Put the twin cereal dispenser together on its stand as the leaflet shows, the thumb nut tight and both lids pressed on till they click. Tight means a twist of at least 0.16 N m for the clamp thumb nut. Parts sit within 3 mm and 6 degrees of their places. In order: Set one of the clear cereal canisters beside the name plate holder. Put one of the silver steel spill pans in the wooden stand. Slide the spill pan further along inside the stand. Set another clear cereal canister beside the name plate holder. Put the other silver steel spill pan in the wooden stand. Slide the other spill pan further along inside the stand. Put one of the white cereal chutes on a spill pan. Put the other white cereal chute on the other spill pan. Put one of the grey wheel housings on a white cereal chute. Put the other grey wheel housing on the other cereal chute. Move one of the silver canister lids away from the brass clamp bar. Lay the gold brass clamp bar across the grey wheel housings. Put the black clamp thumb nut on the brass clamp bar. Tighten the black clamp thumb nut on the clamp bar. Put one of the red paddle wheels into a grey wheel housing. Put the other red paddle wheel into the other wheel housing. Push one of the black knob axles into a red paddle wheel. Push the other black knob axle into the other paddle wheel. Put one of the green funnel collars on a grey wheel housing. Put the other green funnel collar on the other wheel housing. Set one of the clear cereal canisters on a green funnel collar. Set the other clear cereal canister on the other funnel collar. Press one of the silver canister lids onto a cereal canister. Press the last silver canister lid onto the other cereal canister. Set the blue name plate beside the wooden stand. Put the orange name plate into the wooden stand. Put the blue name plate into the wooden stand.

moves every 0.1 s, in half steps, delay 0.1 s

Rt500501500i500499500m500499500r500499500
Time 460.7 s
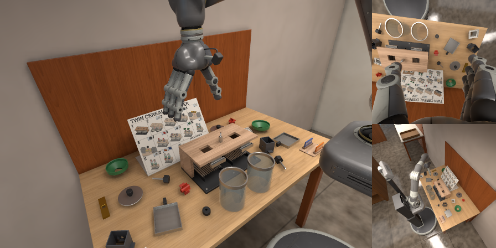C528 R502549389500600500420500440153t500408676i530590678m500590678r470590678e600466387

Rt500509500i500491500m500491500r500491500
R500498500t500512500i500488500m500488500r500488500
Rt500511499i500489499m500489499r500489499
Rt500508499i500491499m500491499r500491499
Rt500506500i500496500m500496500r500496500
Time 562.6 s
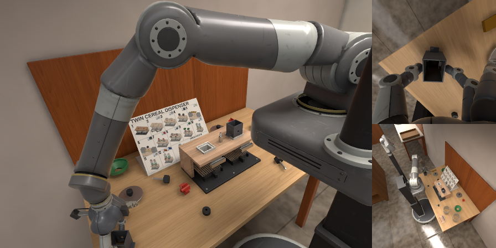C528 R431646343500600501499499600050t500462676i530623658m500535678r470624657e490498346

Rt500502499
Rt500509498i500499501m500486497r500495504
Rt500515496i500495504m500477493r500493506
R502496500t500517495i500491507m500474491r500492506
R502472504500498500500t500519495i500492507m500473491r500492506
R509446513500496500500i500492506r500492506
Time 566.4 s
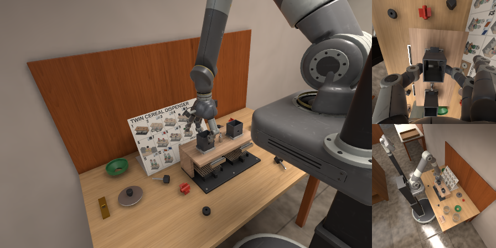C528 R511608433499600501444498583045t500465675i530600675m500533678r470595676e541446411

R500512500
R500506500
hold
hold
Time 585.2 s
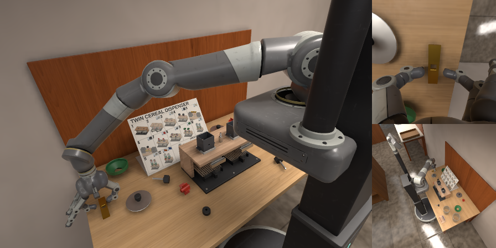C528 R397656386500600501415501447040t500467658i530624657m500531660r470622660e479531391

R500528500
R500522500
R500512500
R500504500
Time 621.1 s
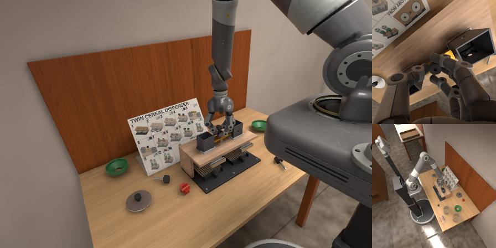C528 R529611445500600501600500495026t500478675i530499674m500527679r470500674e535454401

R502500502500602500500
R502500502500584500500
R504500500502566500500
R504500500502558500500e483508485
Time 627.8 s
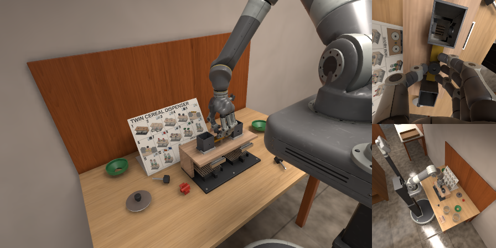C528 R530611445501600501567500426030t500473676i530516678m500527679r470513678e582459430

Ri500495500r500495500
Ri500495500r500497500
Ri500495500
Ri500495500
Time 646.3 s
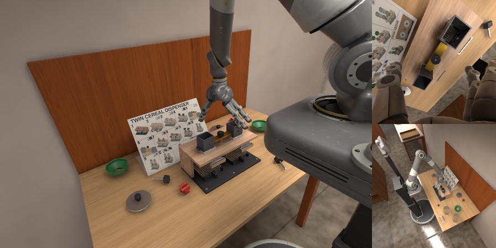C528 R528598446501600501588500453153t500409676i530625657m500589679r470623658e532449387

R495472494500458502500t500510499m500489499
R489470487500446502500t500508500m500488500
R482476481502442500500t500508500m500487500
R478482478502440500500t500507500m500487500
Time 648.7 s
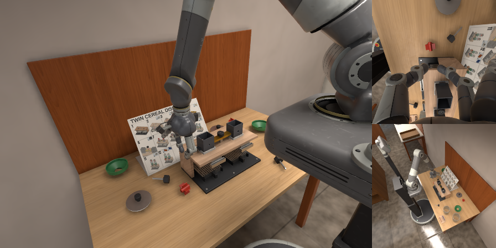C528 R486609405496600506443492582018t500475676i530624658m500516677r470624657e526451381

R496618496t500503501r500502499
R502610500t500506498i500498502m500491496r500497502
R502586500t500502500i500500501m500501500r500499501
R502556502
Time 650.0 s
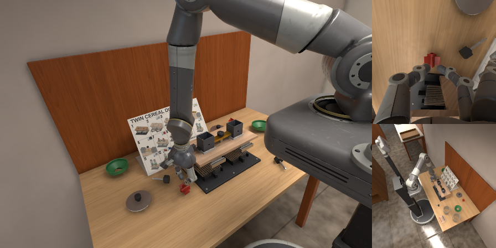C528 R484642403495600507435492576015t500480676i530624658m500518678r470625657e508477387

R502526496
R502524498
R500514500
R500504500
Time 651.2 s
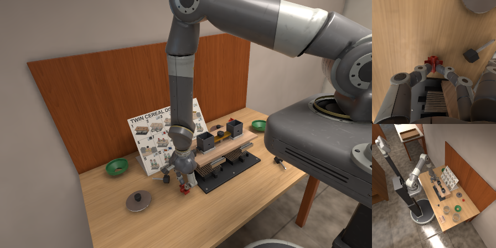C528 R485648402495600507435491576007t500484676i530624658m500514678r470625657e505482387

Rt500505500m500495500
R500494500500498500500t500502500m500495500
R500470502500494500500t500503499m500495498r500499501
R500442502498488498500t500506497i500497503m500490495r500494505
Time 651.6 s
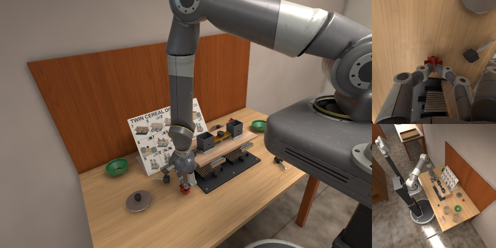C528 R485648402494600507435491575000t500487676i530624658m500510679r470625657e506482387

R500410502498470498500t500509495i500492506m500486492r500493506
R502386502496454496500i500490508m500487493r500492506
R504376504494446497500t500510496i500492506m500486494r500492506
R507376511494442497500i500492506r500492506
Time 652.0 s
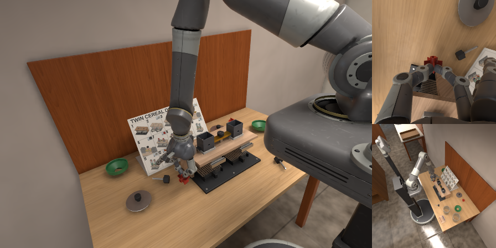C528 R484632403494600505423493563000t500488675i530618663m500509677r470619662e516466389

R518384523494440497500i500492505r500492505
R527394536494440497500i500492505r500492505
R538414549494444499500i500493504r500492505
R547432558492448499500i500493504r500492505
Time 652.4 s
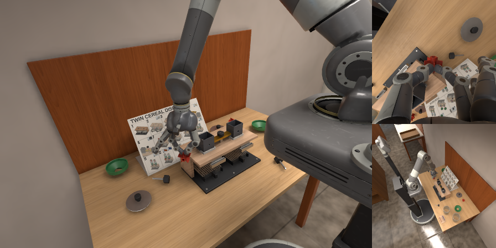C528 R488603407496600498402496519000t500488675i530607670m500509678r470608670e539448397

R554448566492450499500i500494503r500492504
R561458577494450501500
R565468579492448503500i500496502m500485493r500496502
R563488575492446503500i500496502r500496502
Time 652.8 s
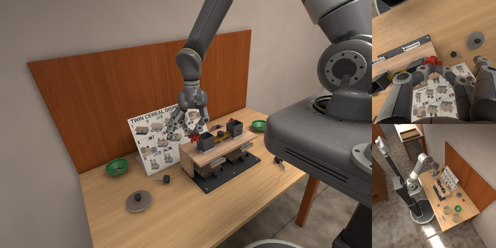C528 R500591421497600493402496479000t500488675i530600674m500509678r470598675e558443406

R552512562494450503500
R527534536496468502500
R507542511498488500500
R500528498
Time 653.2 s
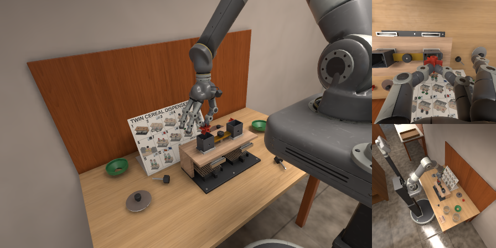C528 R511592434498599487416491447000t500488675i530596676m500509678r470595676e569447416

hold
hold
hold
hold
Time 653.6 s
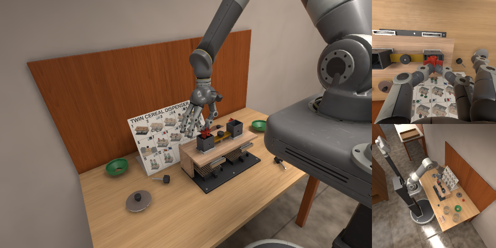C528 R511596434498599487416492446000t500488675i530596676m500509678r470595677e567449418

hold
hold
R500500500
R498502500498500502500
R498506500498500504500
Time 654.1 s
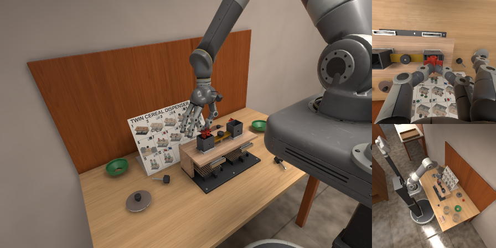C528 R511596434498599487416492446000t500488675i530596676m500509678r470595677e567449418

R500506500
R500504500500500502500
R500506498
R500508500
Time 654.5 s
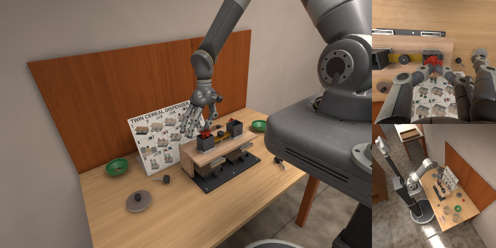C528 R510597434496599487416490447000t500488675i530596676m500509678r470595677e568450419

R500506502
R498504502
R498506500
R500508500
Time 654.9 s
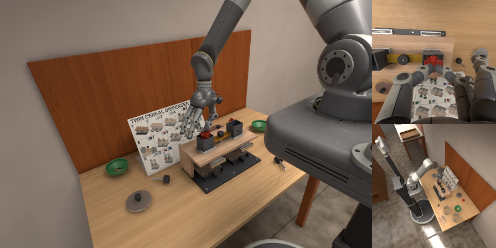C528 R510598434496599486416489447000t500488675i530596676m500509678r470595677e568451420

R502508498502500502500
R504508498506500503500
R504508496506500505500
R502508496506500505500
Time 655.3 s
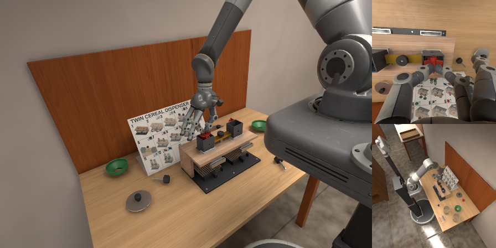C528 R510600434495599488416489446000t500488675i530596676m500509678r470595677e567451420

R502510498506500503500
R502510498506500503500
R502508498506500503500
R502508498504500504500
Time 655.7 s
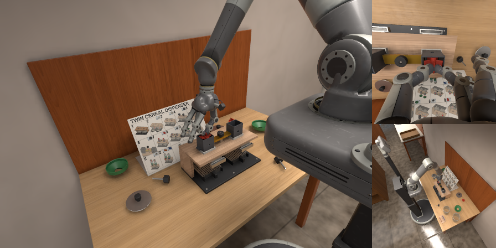C528 R511602433492599493417489446000t500488675i530596676m500509678r470595677e566450418

R500510500
R500510500
R500510500
R500510500
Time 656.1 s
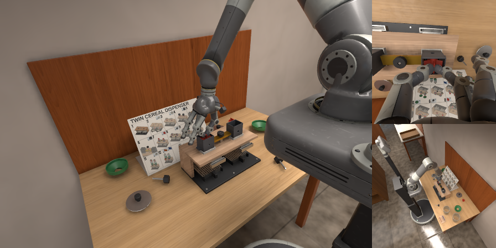C528 R511604433490599495417489446000t500488675i530596676m500509678r470595677e565451418

R502508500
R500508500
hold
hold
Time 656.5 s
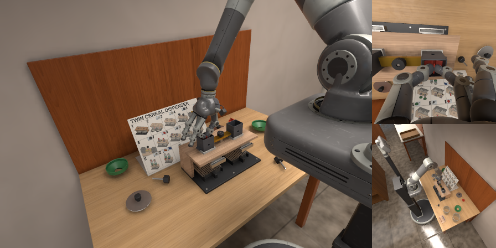C528 R511606433490599495417489446000t500488675i530596676m500509678r470595677e563452419

hold
Rt500506498i500499500m500489496
R502498500t500502499m500497499
R502496500t500499500i500501500m500501500
R500492500t500498500i500501500m500502500
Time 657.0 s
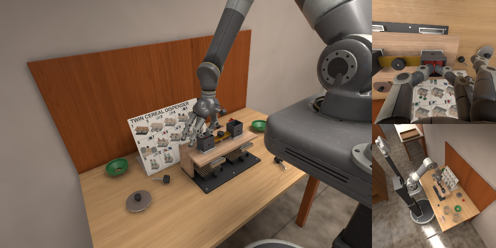C528 R511607433490599495417489446000t500488676i530595676m500510678r470595677e563452419

R500472500t500497500m500503500
R500450502500504500500t500495500i500501499m500504500r500502499
R505436510500524498500t500494500i500515492m500506500r500516491
R510438521498544496500i500520488r500519489
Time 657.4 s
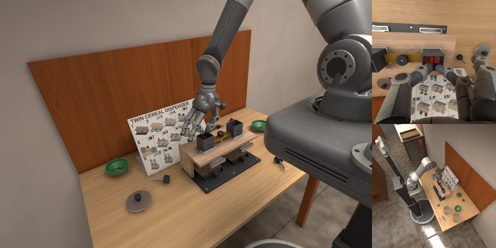C528 R511598433490599496415489449007t500484676i530597676m500514678r470596676e567448416

R517460539498556496500i500520486r500519488
R525486554498560498500i500511491r500515489
R530504566500562498500t500499500i500509493r500511491
R534514571500564498500r500507494
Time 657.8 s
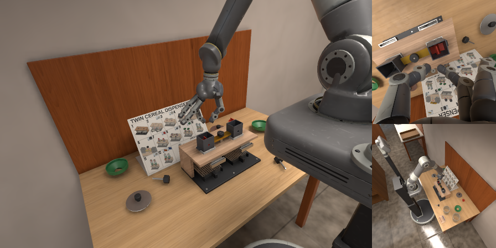C528 R515591443491600499401490490014t500480676i530615665m500518678r470619662e570443410

R534522573500562498500i500508493r500504497
R537528579500562500500
R539532583502562500500i500504496
R541534583502562500500i500505496
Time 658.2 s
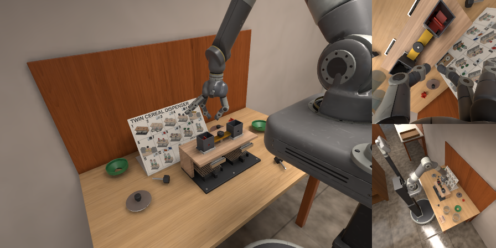C528 R522596458492600502406491532015t500480676i530621660m500518678r470625657e568447415

R539536583502562502500
R540540587502562502500
R542540589502562504500i500501499
R542540587504562504500
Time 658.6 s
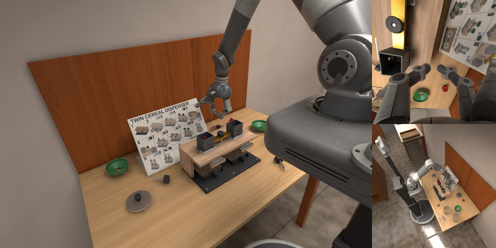C528 R533605479493600506436491577015t500480676i530625657m500518678r470624657e566455423

R542540585504562504500
R540540585503562506500
R542542589503562506500
R544542589505562506500
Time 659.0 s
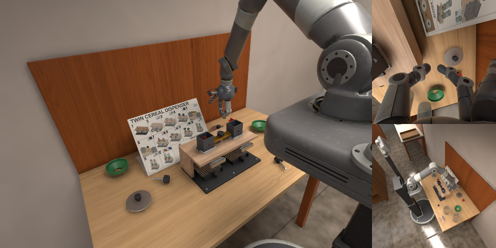C528 R542614499494599510480489597015t500480676i530625657m500518678r470624657e565466432

R542540587505560508500
R540540585505560508500
R540542587505562508500
R540542587505562510500
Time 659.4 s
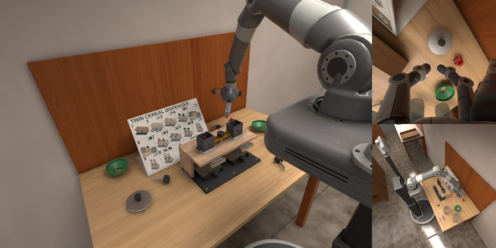C528 R551623518495599515528487595015t500480676i530625657m500518678r470624657e565481441

R542540587505562510500
R542540587505560510500
R540540585505558510500
R537540579505556510500
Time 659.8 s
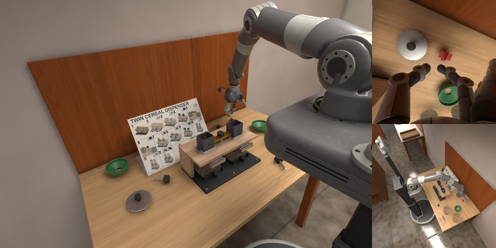C528 R560632538496598518569490571015t500480676i530625657m500518678r470624657e565500447

R525540556507540507500
R513540529505520506500
R507524511504508502500
hold
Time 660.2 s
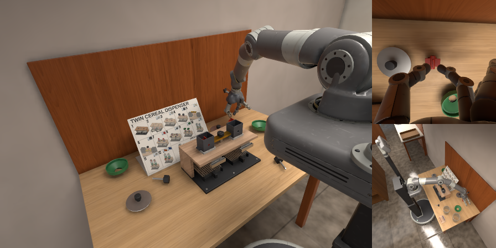C528 R565640548496598521585492552015t500480676i530625657m500518678r470624657e568519450

hold
hold
hold
R496516500500498502500
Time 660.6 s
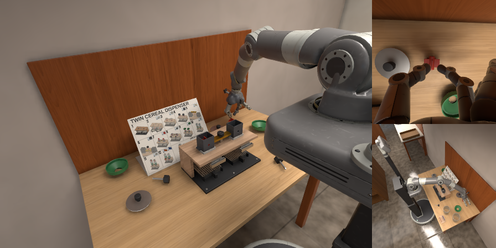C528 R565641548496597522586492551015t500480676i530625657m500518678r470624657e568519450

R494530501
R496534498
R498526500
R500516500
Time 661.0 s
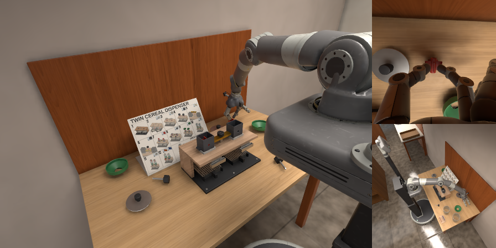C528 R564647548496597522585492551015t500480676i530625657m500518678r470624657e569524450

hold
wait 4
Rt500499500
Rt500505500m500495500
hold
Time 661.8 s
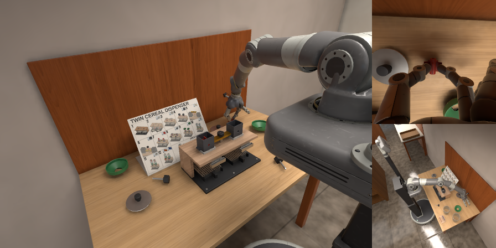C528 R564648548495597522585492551014t500480676i530625657m500518678r470624657e569526450

Rm500494500
Rt500504500m500494500
Rt500504500m500494499
Rt500504500
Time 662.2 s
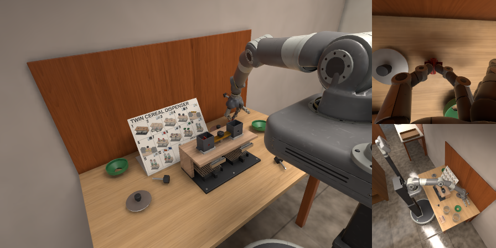C528 R564648548495597522585492551003t500485676i530625657m500512678r470624657e569526450

R499488494t500501500
R499468484t500504498i500496503m500492496r500498501
R495448468t500507496i500493506m500486494r500494505
R491442445498500498500t500508496i500493506m500485493r500493506
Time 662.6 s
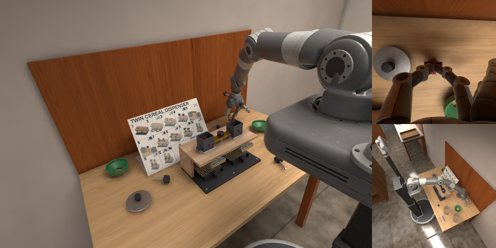C528 R564644546495597523586492551000t500487676i530622659m500509678r470622659e568521450

R488444429i500492506r500492506
R485438415496498498500t500508497i500492506r500492506
R484430405i500492506r500492506e487382463
R481426399496498498500i500492505r500492505e486384453
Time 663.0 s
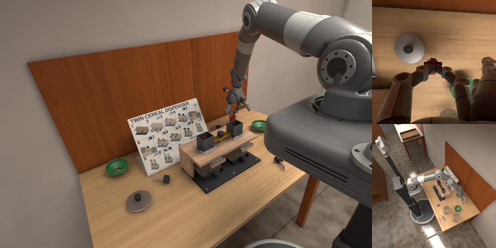C528 R561630529496598522585492552000t500487675i530613666m500508678r470613666e564496446

R483426399494498497500i500492505r500492505e483394447
R481426401i500492505r500493504e481402441
R481426399494500499500i500492505r500493504
R483426399494500499500
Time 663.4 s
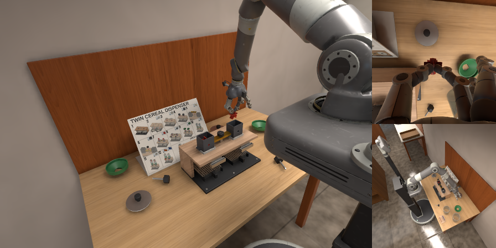C528 R557614507497598520584492553000t500487675i530604672m500508678r470604672e561471434

R483426401494498497500r500495503
R481428401
R481428399
R483432395494498499500
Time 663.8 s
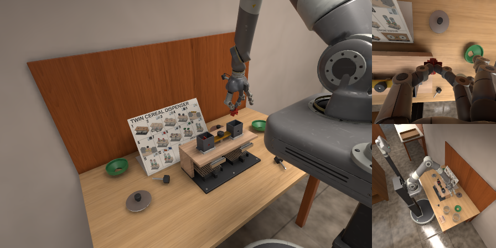C528 R554599487498598518584492554000t500487675i530599675m500508678r470599675e558451417

R483438393494498497500
R482472403494498497500
R483514415494498497500
R490540449494500497500
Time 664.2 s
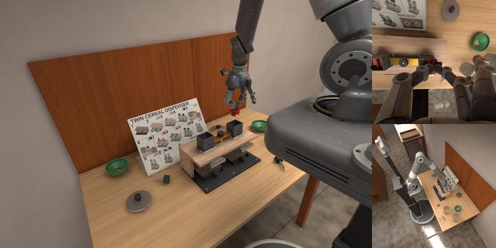C528 R550588462499599516583492555000t500487675i530599675m500508678r470598675e558438397

R496546482
R500534498
hold
hold
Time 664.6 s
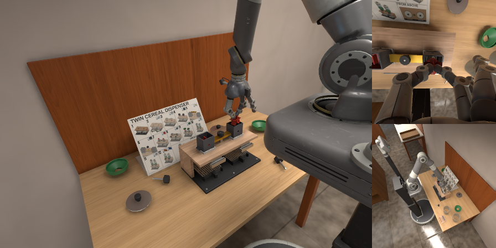C528 R549596458500599513583492555000t500487675i530599675m500508678r470598675e554441400

hold
hold
hold
hold
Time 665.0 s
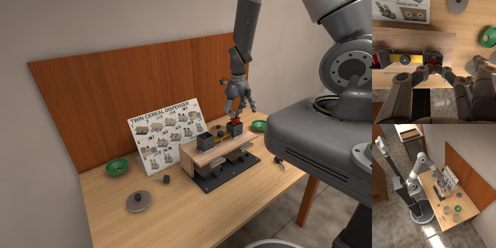C528 R549596458500599513583492555000t500487675i530599675m500508678r470598675e555441400

R500500502
R498502504502502498500
R496506504504502496500
R496506502
R500504500
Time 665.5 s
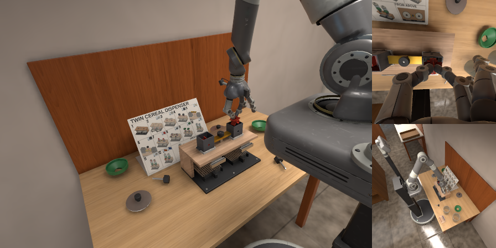C528 R548597458502599515583490555000t500487675i530599675m500508678r470598675e552442400

R502506500
R500508500
R498506502
R498504502
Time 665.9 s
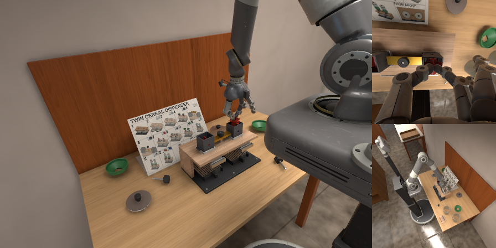C528 R548598458502599515583490555000t500487675i530599675m500508678r470598675e551443401

R500506502
R502508500
R502510498504500504500
R502510496506500505500
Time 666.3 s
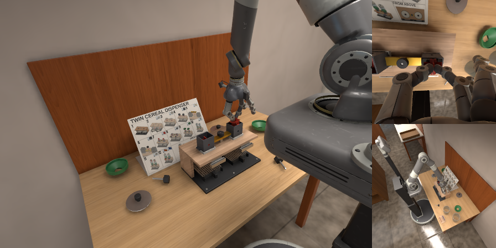C528 R548600459502599515583490555000t500487675i530599675m500508678r470598675e551444402

R504508496506500505500
R502510496506500505500t500509496m500487495
R500512498508500505500
R502510498506500503500
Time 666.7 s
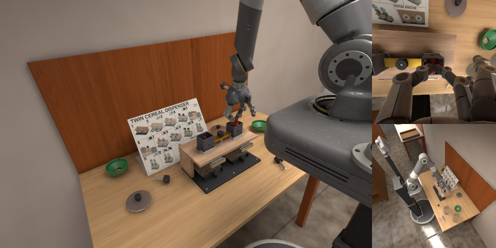C528 R548602458498598521584490554000t500487675i530599675m500509678r470598675e556444405

R502510498504500504500
R500510498
R500510500
R500510500
